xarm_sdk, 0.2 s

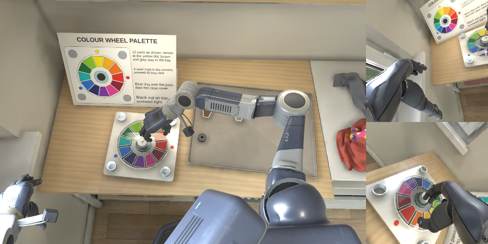R 479 -3 854, 0 1 -100, 4 100 1, 42, tips 15 19 124, 24 76 125, 6 76 125, -10 40 66, -21 39 59. L 316 354 1052, 0 0 -100, -100 0 0, 96, tips 15 12 123, 21 -106 124, 4 -106 125, -13 -107 122, -28 -104 102. Base. Camera 70 39 1847, 39 -13 -91, -33 -95 0
right.set_servo_cartesian([478.6, -2.7, 853.7, 179.2, -0.2, 177.5])
right.set_gripper_position(374)
right.move_thumb(14.9, 18.9, 124.3)
right.move_index(23.9, 76.3, 125.3)
right.move_middle(6.0, 76.1, 125.0)
right.move_ring(-9.9, 40.4, 65.8)
right.move_little(-21.4, 38.9, 59.4)
left.set_servo_cartesian([316.4, 353.9, 1051.7, 179.8, -0.2, -90.0])
left.set_gripper_position(850)
left.move_thumb(15.0, 12.0, 123.1)
left.move_index(21.1, -105.7, 124.2)
left.move_middle(4.0, -106.2, 125.3)
left.move_ring(-12.6, -106.9, 121.5)
left.move_little(-28.2, -104.4, 102.2)
base.move(0.0, 0.0, 0.0)

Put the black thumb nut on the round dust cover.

right.set_servo_cartesian([467.1, -59.5, 852.2, 179.7, -0.4, 187.5])
right.set_gripper_position(382)
right.move_thumb(14.6, 17.8, 124.3)
right.move_index(23.3, 75.7, 125.3)
right.move_middle(6.5, 75.5, 125.0)
right.move_ring(-9.9, 40.6, 66.2)
right.move_little(-20.7, 39.0, 58.6)
left.set_servo_cartesian([316.2, 353.5, 1051.7, 179.9, -0.1, -90.0])
